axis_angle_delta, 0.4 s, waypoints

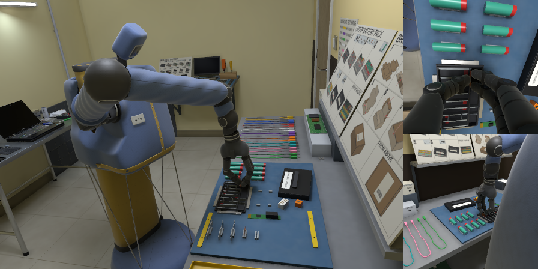R 685 -11 847, 11 6 -99, 91 39 13, 0, tips 0 -12 177, 15 10 178, -15 10 178. Base. Camera 1243 -868 1454, -61 71 -36, 78 62 -10

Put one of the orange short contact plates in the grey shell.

position: 0.0 0.0 -0.1; gripper: 1.4; thumb: 0.0 -0.8 0.0; index: 0.0 0.7 0.0; middle: 0.0 0.7 0.0
base: 0.0 0.0 0.0
